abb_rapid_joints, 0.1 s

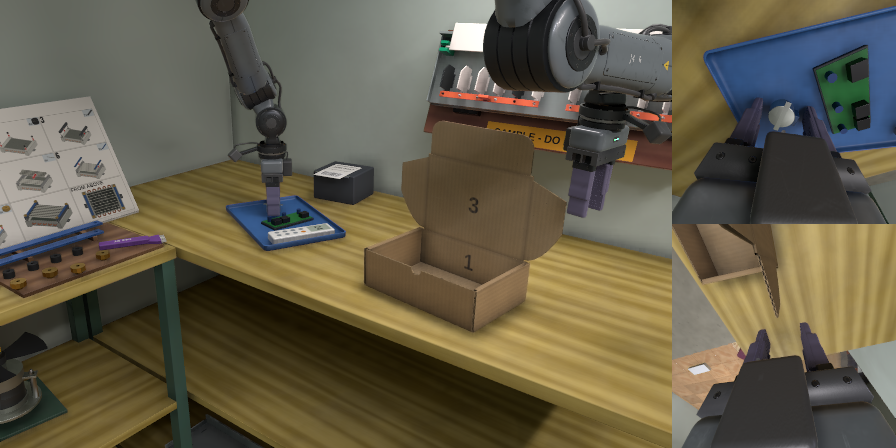R joints 7 4 -9 81 -83 -84 -12, 382 -142 197, -4 2 -100, 97 24 -3, 45. L joints -10 35 2 40 -39 -24 -4, 176 573 18, 0 0 -100, -44 -90 0, 58. Torso joints 746. Base. Camera -419 -751 512, 47 81 -35, 87 -50 0
T_ROB_R: MoveAbsJ [7.3,3.6,-8.9,80.5,-83.1,-83.6,-12.5], vmax, fine, tool0;
T_ROB_R: g_MoveTo 45.3;
T_ROB_L: MoveAbsJ [-10.1,35.3,2.5,40.5,-39.0,-24.0,-3.9], vmax, fine, tool0;
T_ROB_L: g_MoveTo 58.3;
Set_torso [746.0];
Set_base [0.0,0.0,0.0];

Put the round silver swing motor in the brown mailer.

T_ROB_L: g_MoveTo 31.7;
